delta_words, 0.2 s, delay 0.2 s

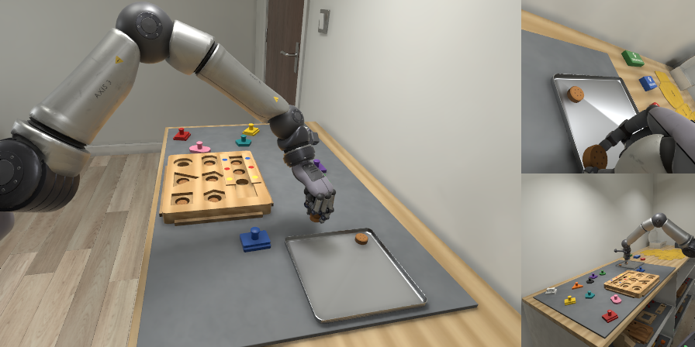R 129 384 527, 0 100 0, 61 0 -79, 12, tips 13 22 105, 13 56 105, 6 37 55, -9 35 49. Base. Camera 1250, 2 48 88, 100 -3 0

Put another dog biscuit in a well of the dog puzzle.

R left 73 away 81 ccw 4 close 12t500508498i501492498m500500500r500500500 B500500500
